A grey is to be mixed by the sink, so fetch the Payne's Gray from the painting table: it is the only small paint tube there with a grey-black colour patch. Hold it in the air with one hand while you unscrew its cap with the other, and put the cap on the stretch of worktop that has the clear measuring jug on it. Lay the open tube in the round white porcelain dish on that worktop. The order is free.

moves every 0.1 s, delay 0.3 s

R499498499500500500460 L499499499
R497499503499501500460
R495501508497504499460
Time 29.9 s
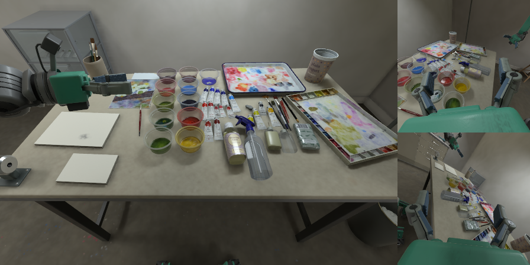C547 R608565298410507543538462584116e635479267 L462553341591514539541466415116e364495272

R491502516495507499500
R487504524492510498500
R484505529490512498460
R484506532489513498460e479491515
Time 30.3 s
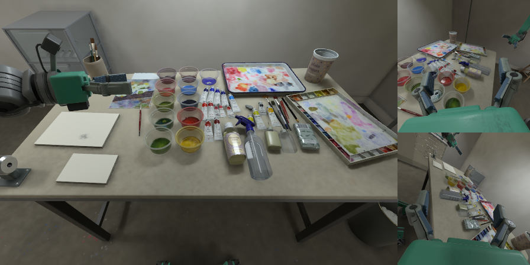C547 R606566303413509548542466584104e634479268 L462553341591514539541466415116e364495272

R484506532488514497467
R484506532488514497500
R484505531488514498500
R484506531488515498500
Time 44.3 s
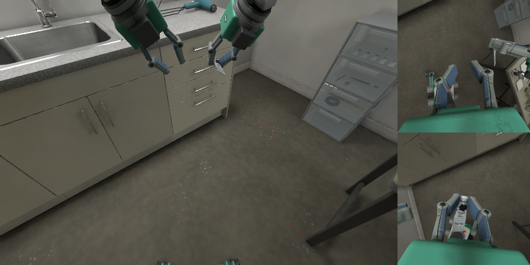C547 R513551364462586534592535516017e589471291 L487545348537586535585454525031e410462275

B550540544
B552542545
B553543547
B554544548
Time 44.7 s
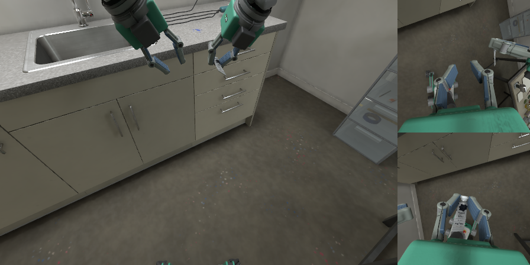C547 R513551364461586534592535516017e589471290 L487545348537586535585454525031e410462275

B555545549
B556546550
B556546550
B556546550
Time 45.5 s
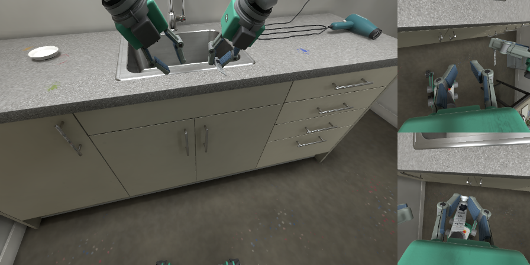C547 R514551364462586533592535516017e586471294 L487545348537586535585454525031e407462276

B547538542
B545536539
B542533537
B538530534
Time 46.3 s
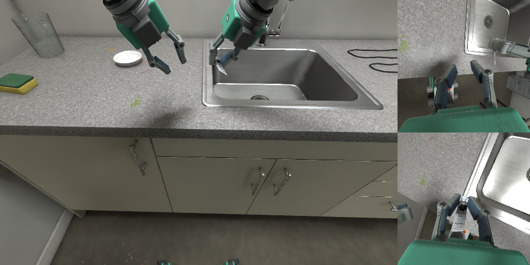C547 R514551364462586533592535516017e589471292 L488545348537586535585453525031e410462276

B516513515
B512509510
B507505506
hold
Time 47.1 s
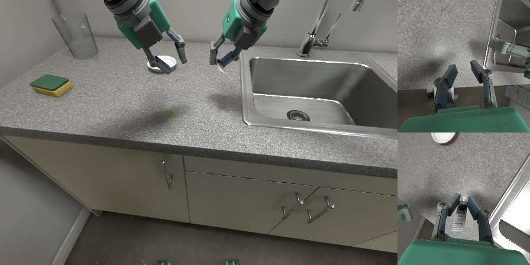C547 R515551364462586534592535516017e592471290 L488545348537586535585453524031e413462275

hold
hold
hold
R499498499500499502500 L506498499499501498489
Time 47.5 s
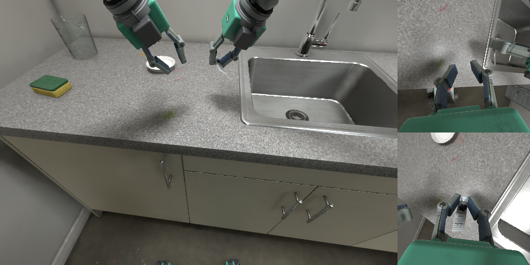C547 R514551364462586534592535516017e590471290 L488545348537586535585454525031e412462275

R497498498500498505500 L512498498498501496500e495510513
R495499498500496509500 L519498498497502495500e493516518
R494499498500495512500 L526497498496503493500
R494499498500494514500 L530497498496504491500
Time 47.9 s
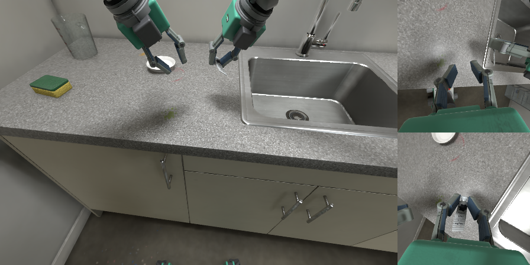C547 R514551364461586533592536516017e591471291 L489544348538586535585453524031e412462276

R493498497500494515500 L531499498496504491500
R493498497500494515500 L526505501497503494500
R494498498500495513500 L520510503499502496500
R495498498500496509500 L514511504
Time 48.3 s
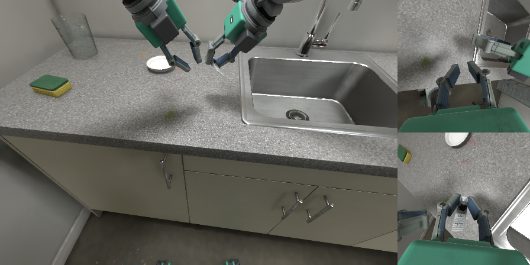C547 R511551363445578530583550522017e601479294 L499544347548583528581446524019e410469283

R496498497500498506500 L508510503500500499500
R498498498500499503500 L505508502
L504506501
R499498499 L501503501
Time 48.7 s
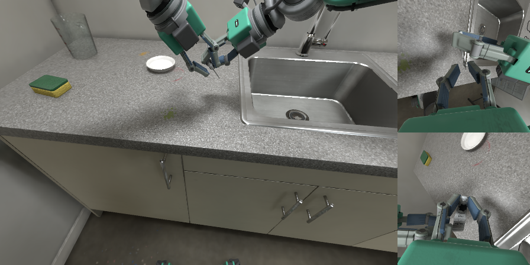C547 R508551363429566525571565528017e611491298 L509548349554581524578441523020e414474290

L499500500
hold
L499498498500500500481
hold
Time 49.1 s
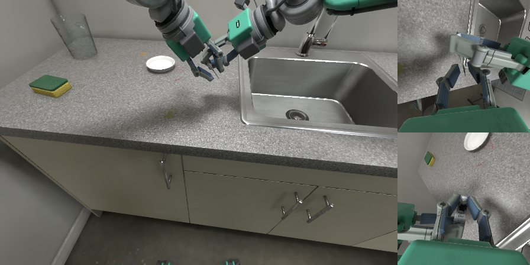C547 R508551362427564524569567529017e612493299 L511551350554581524578441523020e416476292

hold
hold
hold
hold
R499499499500500500510
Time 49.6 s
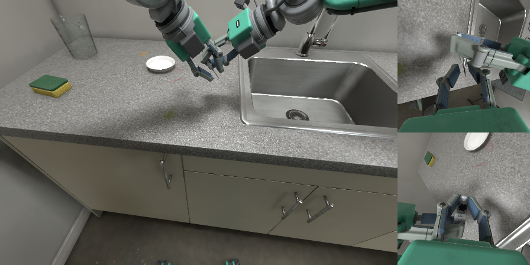C547 R508551362427564524569567529017e612493299 L511551350554581524578441523005e416476292

R499498499500500500509
hold
hold
hold
hold
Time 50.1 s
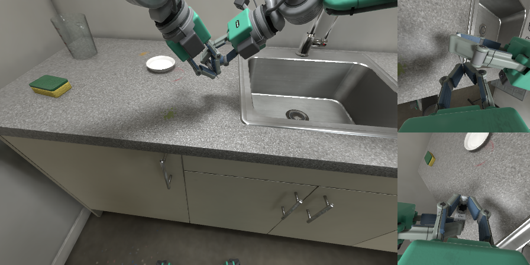C547 R508551362427564524569567529017e612493299 L511551350554581524578441523002e416476292

R500498498 L498499499
R503495497 L495502502502503499500
R508491496500501500500 L490505505505507499500
R512487495495505502500e513502494 L485509511507511498500
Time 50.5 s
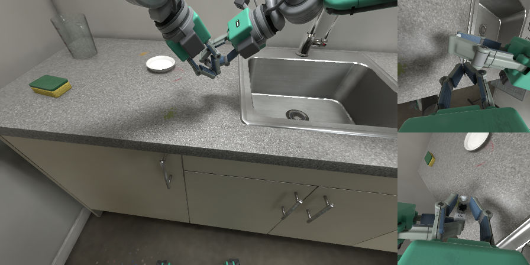C547 R508551362427564524569567529026e612493299 L510551350554581524578441523002e416476292

R513485494489510504500e514503494 L481510517509514498500
R508490496483515505500e507500496 L479509522510515498500
R502496498479518507500e501501500 L480507524510515497500
R499499498472524509500e499503502 L483505521511515497500
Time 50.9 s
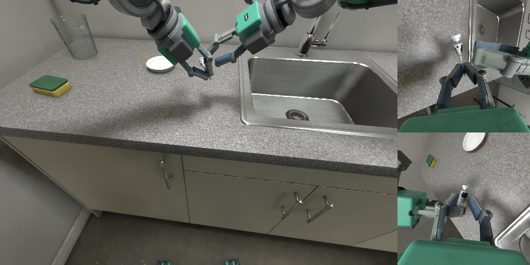C547 R513546361427564525568571517026e617492296 L505555355559577523579438505002e407485297

R499499499466530511500e499504503 L488503515511514498500
R499498498465532512500e498501502 L495500507512514499500
R500499498464532512500e498501502 L499498501513514501500
R500499498464532512500e499503503 L500498498515515503500
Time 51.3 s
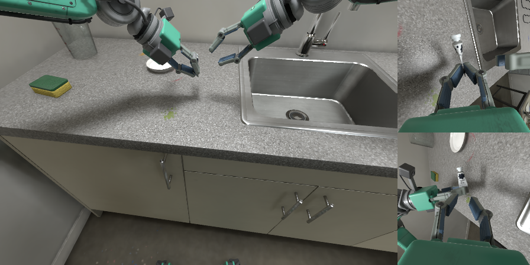C547 R514545360428565524558576472026e618492295 L498558364566572521575437481002e398498301

R500498499465532512500e500505503 L500498498518518505500
R500498499470527511500 L500499498523524507500
R500499499477521508500e499502502 L500499499528528508500
R499498499487512504500 L500499499530530508500
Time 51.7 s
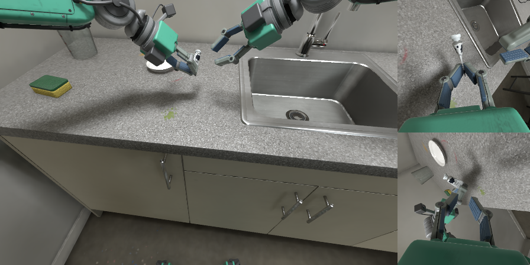C547 R514546360428565525517551416026e618492295 L497558365569570520569446451002e394505302

L500498498530531508500
L500498499530531508500
L500499499530530508500
L500499499526526507500
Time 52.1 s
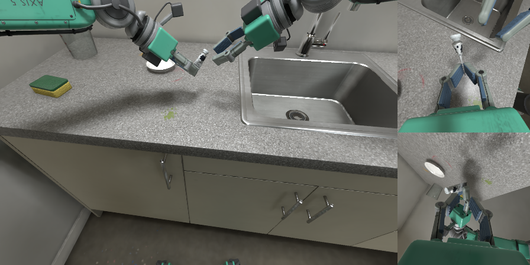C547 R514545360428565525490525404026e618492295 L498558365569570520543484411002e393511304

L500498499520520506500
L500498499511511503500
hold
hold
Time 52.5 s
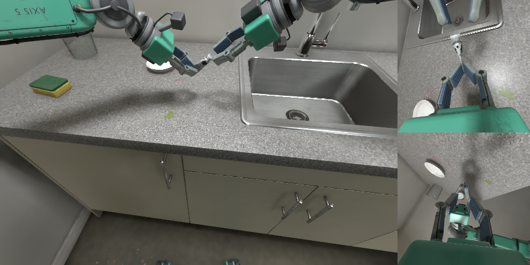C547 R514545360428565525490526404026e618492295 L498558365569570520502525403002e391517305

hold
hold
hold
L500498498
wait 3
R496502500
R493505501
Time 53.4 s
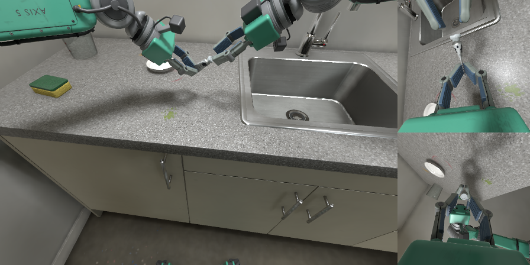C547 R514545360428565525490526404026e618492295 L498558365569570520496531405002e391518305

R491506501
R492505501
R495502500
hold
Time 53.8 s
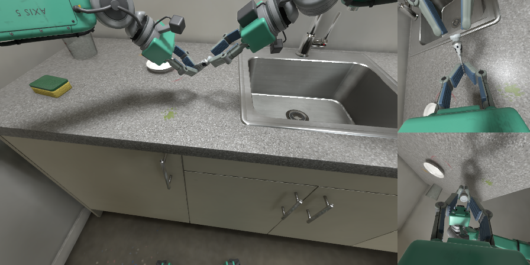C547 R512547361428565525490526404026e617492296 L498558365569570520496531405002e391518305

hold
R500499498500500501474
hold
hold
R500498499
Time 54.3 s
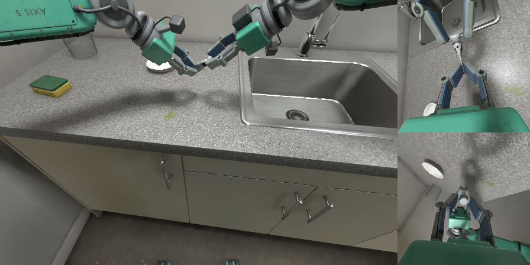C547 R510549361428565525490526404026e615492297 L498558365569570520496531405002e391518305

hold
hold
R500498499501498499500
R500498499510491496500
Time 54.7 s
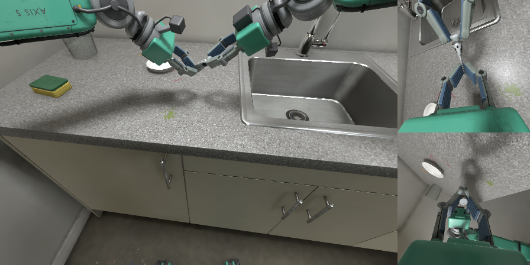C547 R510549361427564525490526404016e615493297 L498558365569570520496531405002e391518305

R500498499520483493500
R500498498529474490500
R500498498536468488500
R500499499538466487500
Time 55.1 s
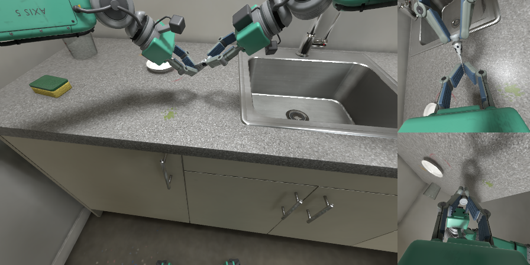C547 R510549361428565524497532405016e615494298 L498558365569569520496531405002e391518305

R500499499539465487500
R500498499539465487500
R500498498539466488500
R500498498539465487500
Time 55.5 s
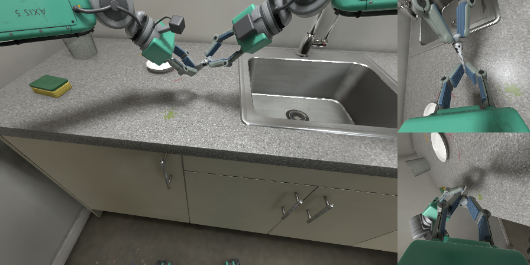C547 R510549361428565524542569440016e618501300 L498558365569569520496531405002e391518305

R500499498539465487500
R500499499539465487500
R500499499539465487500
R500498499538466487500
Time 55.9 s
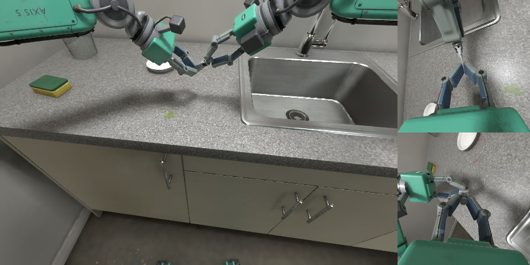C547 R511549361428565524569571516016e621509302 L498558365569570520496531405002e391518305

R500498498539465487500
R500498498539465487500 L499498498500500500500
R500499499539465487500
R500499499539465487500
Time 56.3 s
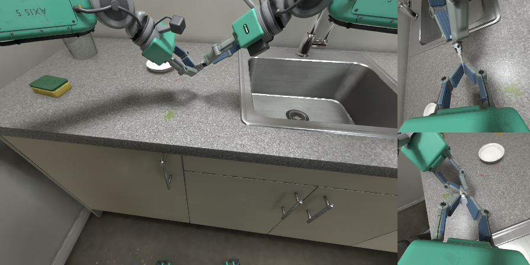C547 R511549361428565524552528581016e622515303 L498558365569570520496531405002e391518305

R500499499539465487500
R500498499539466487500
R500498499539466487500
R500498499539465487500
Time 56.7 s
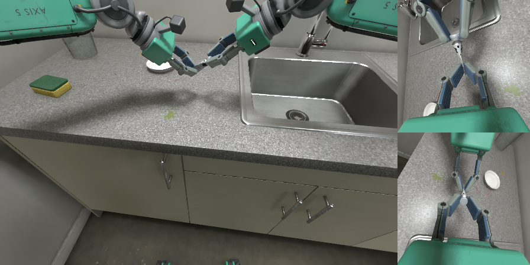C547 R510549361427564524502467595016e622521304 L498558365569570520496531405002e391517305

R500499499539465487500
R500499499539465487500
R500498499540466487500
R500498499540466487500
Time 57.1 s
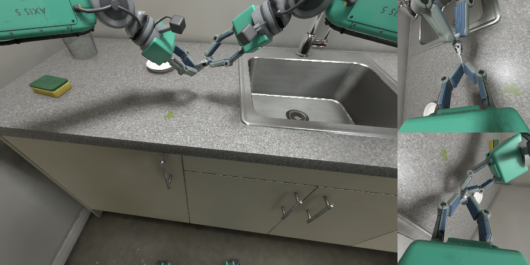C547 R511549361427564524451427549016e622525305 L498558365569570520496531405002e391517305

R500498499538466487500
R500498499533471488500
R500498499525478491510
R500498499514488495500
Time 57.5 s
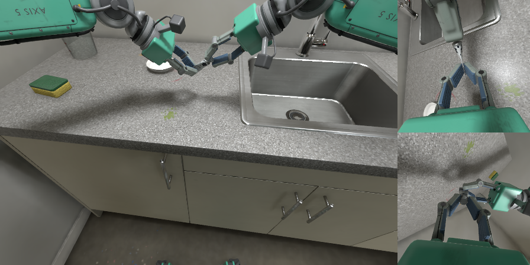C547 R511549361427564524432433472016e622528305 L498558365569570520496531405002e391517305

R500498499505496499500
hold
hold
R499499498
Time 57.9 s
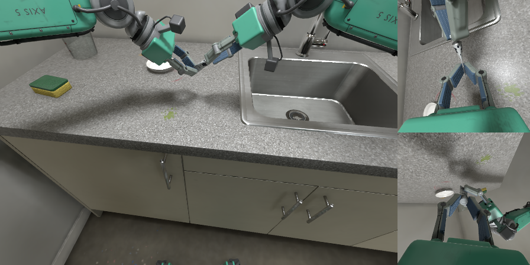C547 R511548361428565524441460429016e621529306 L498558365569570520496531405002e391517305

R499499498498502500500
R499499498490509503500
R499498499480517507500
R500498499471526510500
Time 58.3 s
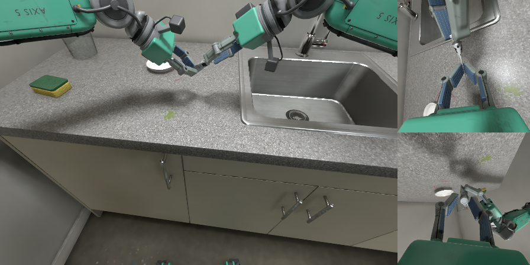C547 R511548361427564524442461429026e622530306 L498558365569570520496531405002e391517305

R500498499464532512500
R500498498462534513500
R500499499461535513500
R500499499461535513500
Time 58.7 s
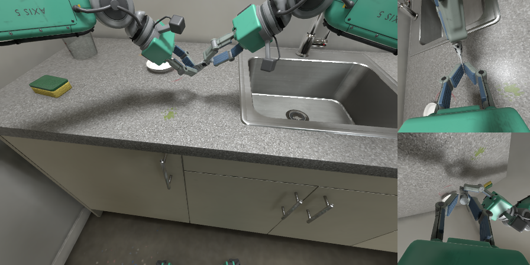C547 R511548361427564524432439459026e622528305 L498558365569570520496531405002e391517305

R499498499461535513500
R499498498461534513500
R500498498461534513500
R500499499461535513500e499496500
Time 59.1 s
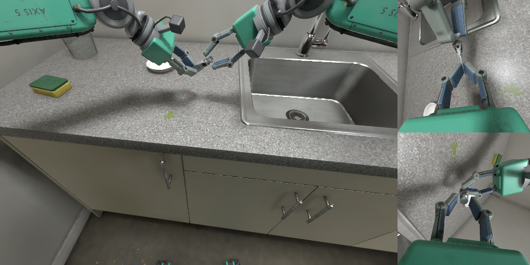C547 R511549361428564524445425536026e622524305 L498558365569570520496531405002e391517305

R500498499462535513500
R499499499461535513500
R499498499461535513500
R499498498461534513500
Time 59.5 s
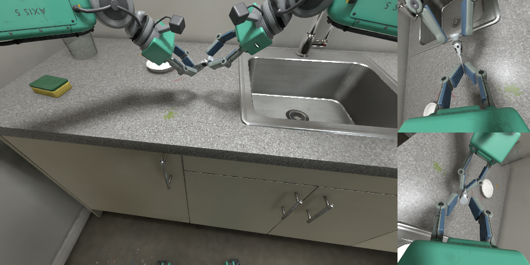C547 R511548361427565524492458590026e622521304 L498558365569570520496531405002e391517305

R500499498461535513500
R500499499461535513500
R500498499461535513500
R500498499461535513500
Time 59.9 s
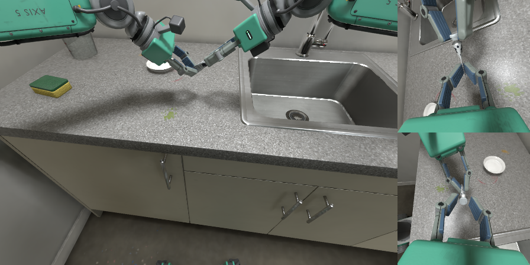C547 R511549361427565524544518588026e622516303 L498558365569570520496531405002e391518305

R500498498462535513500
R499498498462535513500
R499498499461535513500
R500499499461535513500
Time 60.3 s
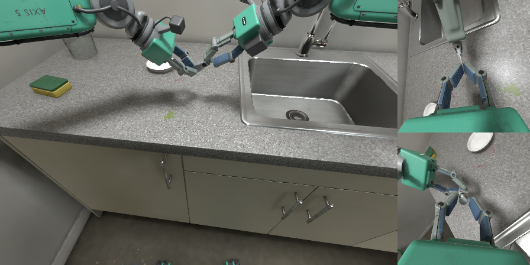C547 R511549361428565524569566529026e621510302 L498558365569570520496531405002e391518305

R500499499461534513500
R500498498461534513500
R500498498462534513500
R499498499468529511500
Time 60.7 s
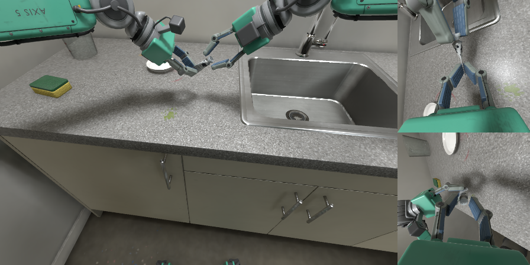C547 R511549361428565524549573452026e619503300 L498558365569570520496531405002e391518305

R499499499475522508500
R500498499486512504500 L500499499
R500498499496504501500
hold
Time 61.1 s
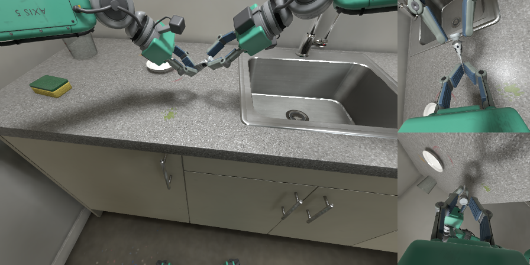C547 R511549361427564524498533406026e616495298 L498558365569570520496531405002e391518305

hold
hold
hold
R499498498
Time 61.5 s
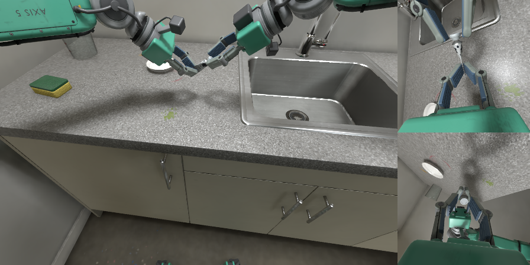C547 R511549361428565524490525404026e616494298 L498558365569570520496531405002e391518305

hold
hold
hold
R500499498500500500474
hold
R500498499
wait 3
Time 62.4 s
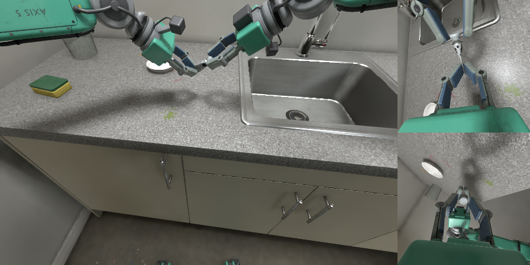C547 R511549361428565524491525404026e616494298 L498558365569570520496531405002e391518305

hold
hold
R500499499506495498500
R500499499515487495500
R500499499524479492500
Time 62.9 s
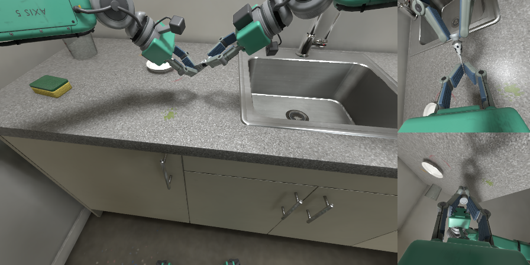C547 R511548361428565524490525404016e616494298 L498558365569570520496531405002e391518305

R500498498532472489500
R500498498536467488500
R500499499538466488500
R500499499538466488500
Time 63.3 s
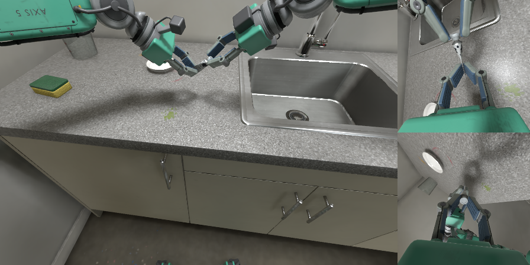C547 R511548361428565524510545411016e617497299 L498558365569570520496531405002e391518305

R500498499538466487500
R500498499538466487500
R499498499538466488500
R499499499538467488500
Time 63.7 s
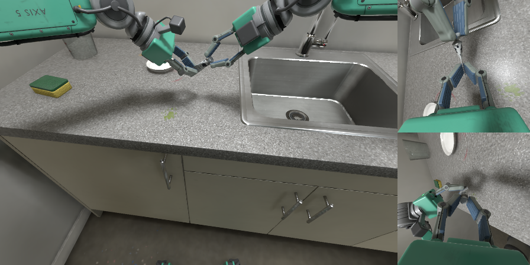C547 R511549361427564524555575465016e620505301 L498558365569570520496531405002e391518305

R500498499538466488500
R500498499538466487500
R499498499539466487500
R499498499538466487500
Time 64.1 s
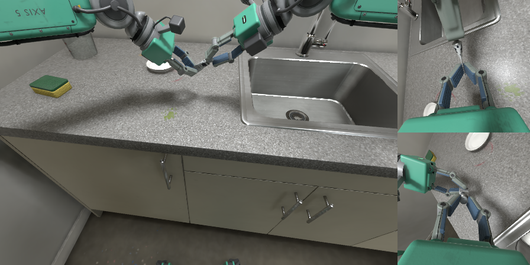C547 R511549361428565524568562540016e622512302 L497558365569570520496531405002e391518305

R499498498538466488500
R499498498538466488500
R499498499539466487500
R499498499538466487500
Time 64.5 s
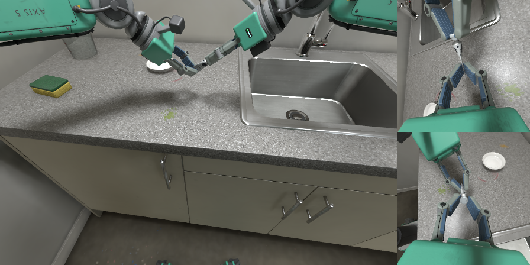C547 R511548361428565524534503594016e622519304 L498558365569569520496531405002e391518305

R499499498538466487500
R499498498538466487500
R499498498538466487500
R499498499538465488500
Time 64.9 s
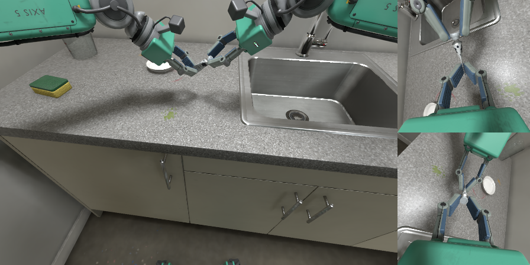C547 R511548361428565524487453587016e622522304 L497558365569569520496531405002e391518305

R499499499538465488500
R500499499535469488500
R500498498529475490500
R500498498519483494500
